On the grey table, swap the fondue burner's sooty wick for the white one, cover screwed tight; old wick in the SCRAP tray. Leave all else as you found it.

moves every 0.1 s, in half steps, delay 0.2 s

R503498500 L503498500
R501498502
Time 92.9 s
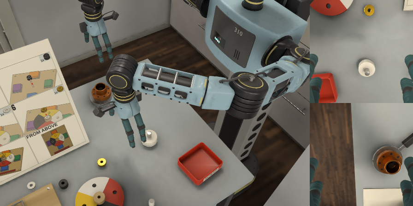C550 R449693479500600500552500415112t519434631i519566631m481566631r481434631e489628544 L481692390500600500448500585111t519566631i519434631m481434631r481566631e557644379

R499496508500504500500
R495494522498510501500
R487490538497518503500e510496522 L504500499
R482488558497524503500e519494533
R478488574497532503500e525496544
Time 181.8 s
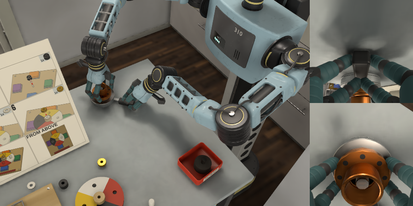C550 R450727455500600500549500587059t519464631i519539631m481539631r481463631e477654525 L477732447441579517473500404017t519516630i519483630m481494630r481505630e556675379

R504498499500578500500
R503498500500548500500
Lt500487495i501520491m500519489r500480488
Lt500484493i501524489m500523486r500477485
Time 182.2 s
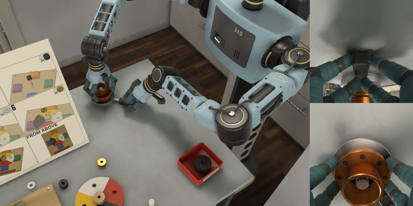C550 R450728455500600500577500563059t519464631i519539631m481539631r481463631e477654525 L477732447441579517473500404017t519517630i519483630m481494630r481505630e556675379

Lt500482492i501527487m500526484r500474483
Lt500479490i501530483m500529480r500471479
R504498499500524500500 Lt500476488i501535479m500533475r500467474
R504498499500568500500 Lt500481492i501528486m500526483r500473482
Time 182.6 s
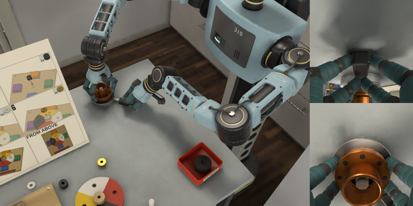C550 R450728455500600500579500561059t519464631i519539631m481539631r481463631e477654525 L477732447441579517473500404017t519516630i519483630m481494630r481504630e556675379

R504498499500582500500 Lt500488496i501520492m500518490r500481489
R503498497500564500500 Li501520492
Lt500484494i501523490m500522487r500477486
Lt500481492i501526487m500526484r500474483
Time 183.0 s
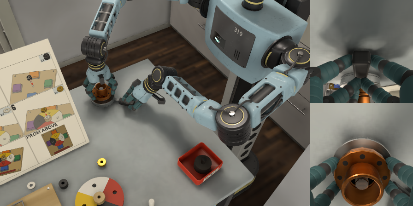C550 R450728455500600500595500531060t519464631i519539631m481539631r481463631e477654525 L477732447441579517473500404017t519517630i519483630m481494630r481504630e556675379

Lt500479490i501530484m500529480r500471479
Lt500476488i501533481m500531477r500468476
R504498499500504500500 Li501534479m500533475r500467474
R504498499500514500500 Lt500476488i501534480
R504498499500526500500 Li501534480
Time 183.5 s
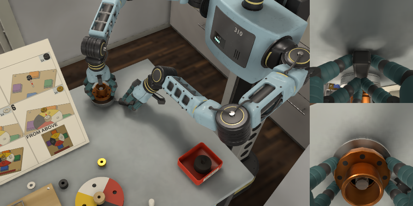C550 R450728455500600500597500526060t519464631i519539631m481539631r481463631e477654525 L477732447441579516473500404016t519516630i519484630m481495630r481504630e556675379

R503498497500526500500
hold
R502498496i501453483m501453483r501543484 Li501531481
R502498496498508501500
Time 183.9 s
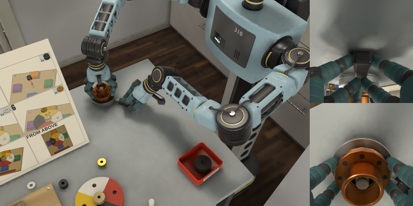C550 R450727456500600501599500517060t519464631i519539631m481539631r481464631e477654525 L477732447441579516473499404016t518518630i519486629m481495630r481504630e556675379

Li501530482
hold
hold
Rt500516497i500474495m500474495r500523495 Lt500486495i500516493m500518490r500481489
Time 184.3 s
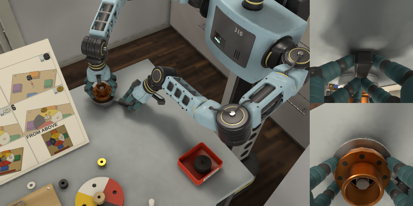C550 R450727456500600501599500517060t519464631i519539631m481539631r481464631e477654525 L477732447441579516472499404016t518519631i519486629m481495630r481504630e556675379

Rt499500500i500501500m500501500r500501500 Lt500501500i500500499m500499500r500499500
Rt500498500i500502500m500502500r500498500 Lt500502500i500498500m500498500r500502500
Rt500496500i500504500m500504500r500496500 L504498505t500503500i500495500m500496500r500504500
Rt500490500i500509500m500509500r500489500 Lt500509500i500488501m500485500r500516500
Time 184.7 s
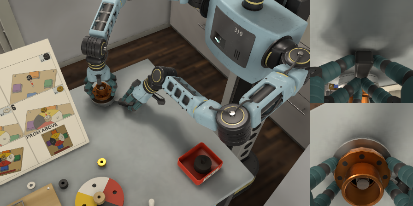C550 R450728455500600500599500515064t519461631i519542631m481542631r481462631e477654525 L477732447441579516472499404020t518522631i519485629m481492631r481506631e556675379

Rt500482500i500517500m500516500r500482500 Lt500518499i500481501m500477500r500525500
Rt500486500i500512500m500510500r500486500 Lt500513500i500486501m500479500r500523500
Rt500494500i500505500r500492500 Lt500503500i500492501m500486500r500515500
hold
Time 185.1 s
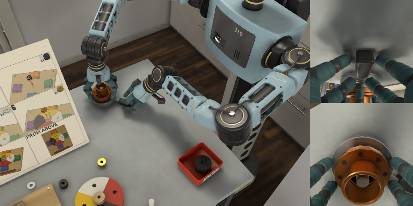C550 R450727455500600500599500513089t519448631i519552631m481552631r481450631e477654525 L477732447441579517473500404045t518534631i519472630m481477631r481522631e556675379

hold
hold
hold
R502488499e502490496 L506492498
R502474499 L510480497
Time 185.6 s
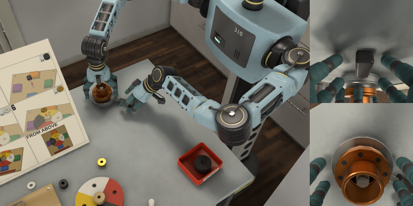C550 R450727455500600500599500513093t519445631i519555631m481554631r481446631e477654525 L477732447441579517473500404050t518533631i519467631m481467631r481532631e556675379

R503448500 L516460495
R504420499 L518436493
R504400499 L519418492e507458484
R503388500 L521410494e507450484
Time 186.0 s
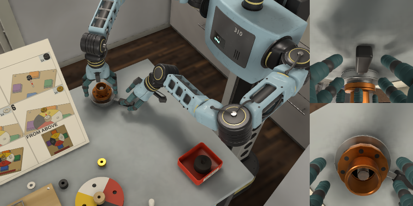C550 R450718455500600500599500513093t519445631i519555631m481554631r481445631e478650525 L479725447441579517473500404050t518533631i519467631m481467631r481532631e557673377

R503396500 L521416494e509456485
R503416500 L521432494e508466488
R503442500 L516454495e510476487
R503468500
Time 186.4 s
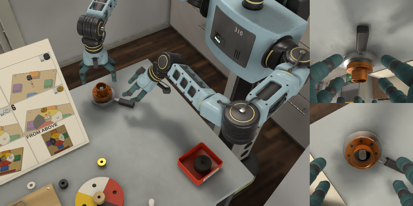C550 R450704455500600500599500513093t519445631i519555631m481554631r481445631e479644526 L482713446441579517473500404050t518533631i519467631m481467631r481532631e559665374

hold
L503496500
hold
hold
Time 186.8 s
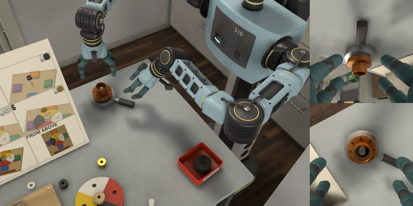C550 R450700455500600500599500513093t519445631i519555631m481554631r481445631e479643526 L483710445441579517473500404050t518533631i519467631m481467631r481532631e559664374

hold
hold
hold
hold
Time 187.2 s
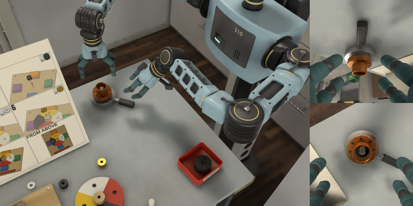C550 R450700455500600500599500513093t519445631i519555631m481554631r481445631e479643526 L483710445441579517473500404050t518533631i519467631m481467631r481532631e559664374

hold
hold
hold
hold
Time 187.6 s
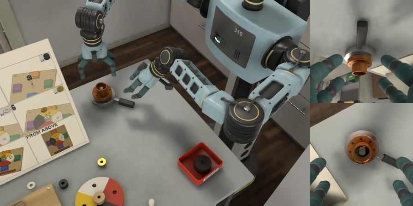C550 R450700455500600500599500513093t519445631i519555631m481554631r481445631e479643526 L483710445441579517473500404050t518533631i519467631m481467631r481532631e559664374

done
